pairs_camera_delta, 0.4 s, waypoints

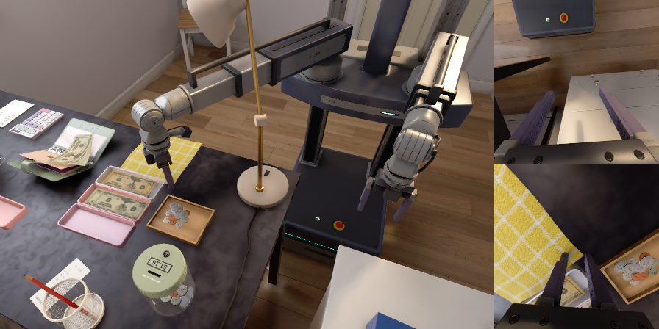R -229 47 885, 3 68 73, 43 65 -62, 29. L 349 124 794, 2 68 73, 93 26 -27, 80. Camera 1443, -2 -68 -73

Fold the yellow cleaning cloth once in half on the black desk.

R: position x=+0 y=+5 z=+4 | L: position x=+1 y=+5 z=+4
